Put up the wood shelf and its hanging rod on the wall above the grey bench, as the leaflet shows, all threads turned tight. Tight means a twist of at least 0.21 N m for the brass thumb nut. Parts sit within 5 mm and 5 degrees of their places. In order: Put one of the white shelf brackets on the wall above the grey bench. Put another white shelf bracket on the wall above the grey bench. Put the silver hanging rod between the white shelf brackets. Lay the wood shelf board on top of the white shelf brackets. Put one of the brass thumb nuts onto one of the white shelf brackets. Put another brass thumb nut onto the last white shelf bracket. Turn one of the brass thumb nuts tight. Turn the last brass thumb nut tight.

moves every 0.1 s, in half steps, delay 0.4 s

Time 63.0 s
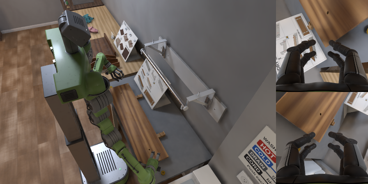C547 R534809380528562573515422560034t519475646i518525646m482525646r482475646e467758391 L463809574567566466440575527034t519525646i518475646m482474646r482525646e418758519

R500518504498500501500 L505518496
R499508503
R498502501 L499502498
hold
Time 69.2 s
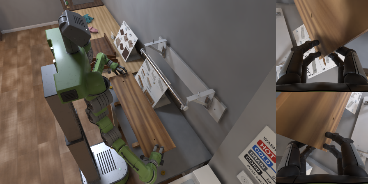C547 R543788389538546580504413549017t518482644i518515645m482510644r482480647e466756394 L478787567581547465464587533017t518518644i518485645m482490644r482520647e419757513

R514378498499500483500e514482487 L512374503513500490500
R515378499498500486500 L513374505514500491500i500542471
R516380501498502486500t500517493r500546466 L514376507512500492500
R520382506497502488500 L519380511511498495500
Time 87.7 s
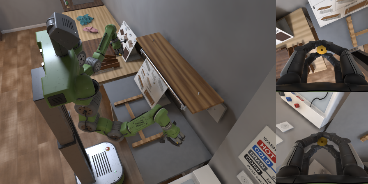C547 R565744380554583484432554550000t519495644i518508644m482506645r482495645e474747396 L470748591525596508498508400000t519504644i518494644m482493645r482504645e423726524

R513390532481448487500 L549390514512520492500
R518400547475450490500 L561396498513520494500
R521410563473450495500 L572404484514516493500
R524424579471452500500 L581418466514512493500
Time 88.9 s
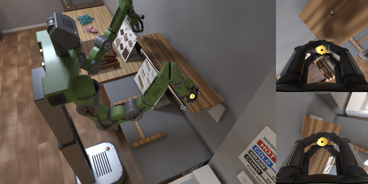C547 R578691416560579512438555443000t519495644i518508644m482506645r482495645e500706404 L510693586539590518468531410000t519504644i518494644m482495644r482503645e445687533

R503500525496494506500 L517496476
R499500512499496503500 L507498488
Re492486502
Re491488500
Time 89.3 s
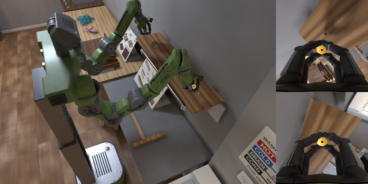C547 R583690432548587511444540427000t519495644i518508644m482506645r482495645e505695413 L523691574539589523468537412000t519504644i518494644m482495644r482503645e453687526

R496498497
hold
hold
hold
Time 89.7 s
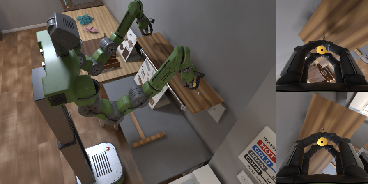C547 R584690436545589511446537424000t519495644i518508644m482506645r482495645e506692416 L526691571539589524468538413000t519504644i518494644m482495644r482503645e455687524

L496498497500498500500
hold
R499498498499500503500 L499498498496494502500
R504500498498500505500 L502500499495488503500
R511504499497500512500 L509502500490478507500
R517508499495500518500 L513506500485468510500
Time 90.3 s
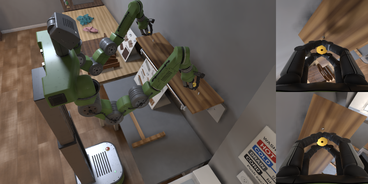C547 R584690436545589511446537425000t519495644i518508644m482506645r482495645e506692416 L526691571539589524469538413000t519504644i518494644m482495644r482503645e455687524

R521510497493500523500 L516506501481458511500
R522510496494500525500 L517508503478452510500
R519508498494500525500 L517506503478452510500
R515506499495500522500 L516506501480454509500
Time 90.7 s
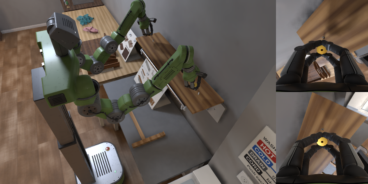C547 R585691436539592509443532424000t519495644i518508644m482506645r482495645e507689416 L528691572532592523479531407000t519504644i518494644m482495644r482503645e457684524

R513504498497500517500 L512504501482458509500
R510504498497500512500 L510504502484464508500
R508504498497500512500 L508504503486468507500
R506504499496500511500 L508504503487470506500
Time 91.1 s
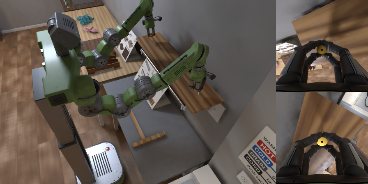C547 R591694436520598505439516423000t519495644i518508644m482506645r482495645e513676416 L532694572516597516510515402000t519504644i518494644m482495644r482503645e462671525

R504508498497500508500 L507508501489474505500
R502514499499500507500 L504510500491480504500
R499514498500500504500e510492502 L499514498495488503500e520520515
R496512497 L496516497498494501500
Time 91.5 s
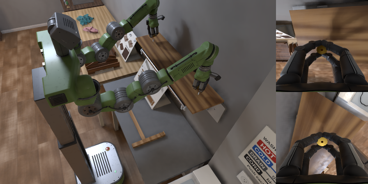C547 R594695435508600502437507423000t519495644i518508644m482506645r482495645e519667417 L535695573506600507536504407000t519504644i518494644m482495644r482503645e468661529

R492510497 L494516496
R492506497 L494506496
R492502497 L493504494
hold
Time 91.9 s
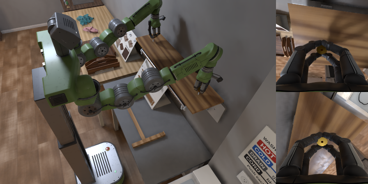C547 R595698435503600501437503422000t519495644i518508644m482506645r482495645e522664418 L537698573502600502548500412000t519504644i518494644m482495644r482503645e472658532

hold
hold
hold
hold
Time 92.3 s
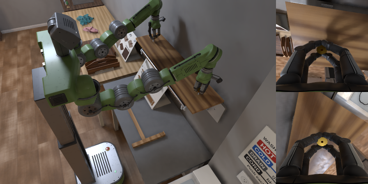C547 R595700435504600501437503422000t519495644i518508644m482506645r482495645e522665418 L537700573502600502548500412000t519504644i518494644m482495644r482503645e472661532

R490500498 L491500495
L490500494
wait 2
R492498497
hold
R492500497 L493500499
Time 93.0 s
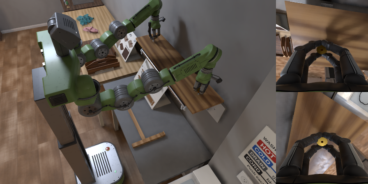C547 R595700435504600501437503422000t519495644i518508644m482506645r482495645e522665418 L536700573502600502548501412000t519504644i518494644m482495644r482503645e472661532

R492502497 L493502499
R492506497 L492506497
R492508497 L494508496
R493508499 L494508496
R493506499 L494506496
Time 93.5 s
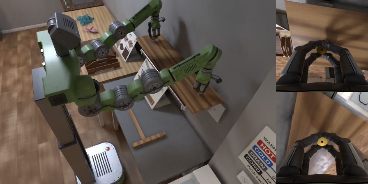C547 R595700435504600501437503422000t519495644i518508644m482506645r482495645e521665418 L536700573502600502548501412000t519504644i518494644m482495644r482503645e472661532

L494506496
hold
hold
hold
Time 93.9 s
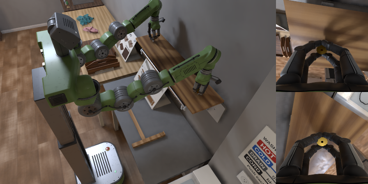C547 R594702435504600501437503422000t519495644i518508644m482506645r482495645e521667417 L536701573502600502548501412000t519504644i518494644m482495644r482503645e472663532

L494502496
L494500496
L494498496
L495494498
hold
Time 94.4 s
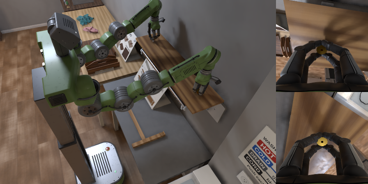C547 R594702435504600501437503422000t519495644i518508644m482506645r482495645e521668418 L536701573502600502548501412000t519504644i518494644m482495644r482503645e472663532

hold
hold
hold
L494502496
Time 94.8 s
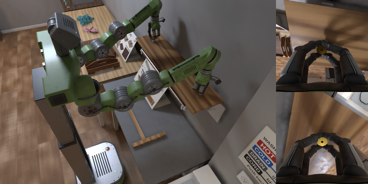C547 R594702435504600501437503422000t519495644i518508644m482506645r482495645e521668418 L536701573502600502548501412000t519504644i518494644m482495644r482503645e472662532

L494504496
L494506496
L494506496
L494508496
L494508496
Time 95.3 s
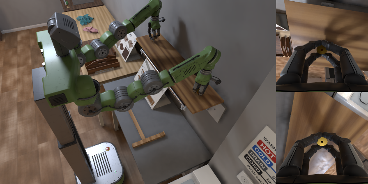C547 R594702435504600501437503422000t519495644i518508644m482506645r482495645e521668418 L536701573502600502548501412000t519504644i518494644m482495644r482503645e472662532

hold
L494504496
hold
L495504498
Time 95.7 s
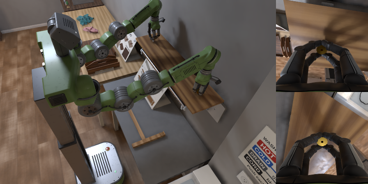C547 R594702435504600501437503422000t519495644i518508644m482506645r482495645e521668418 L536701573503600502548501412000t519504644i518494644m482495644r482503645e472663532

hold
hold
L496506497
L495506498
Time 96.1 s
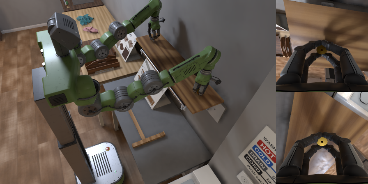C547 R594702435504600501437503422000t519495644i518508644m482506645r482495645e521668418 L536701573502600502548501412000t519504644i518494644m482495644r482503645e472663532

L492504497
L493502499
L496502500
L497500499
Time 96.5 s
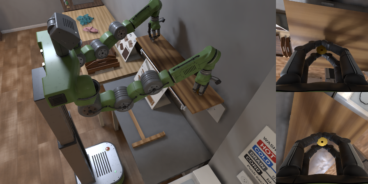C547 R594702435504600501437503422000t519495644i518508644m482506645r482495645e521668418 L536701573502600502548501412000t519504644i518494644m482495644r482503645e472662532

hold
hold
L493498494
L494500492
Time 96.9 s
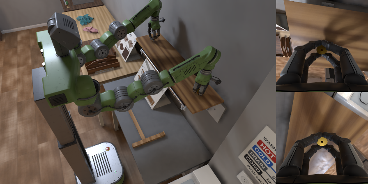C547 R594702435504600501437503422000t519495644i518508644m482506645r482495645e521668418 L536701573502600502548501412000t519504644i518494644m482495644r482503645e472662532

L495502494
hold
L494504496
hold
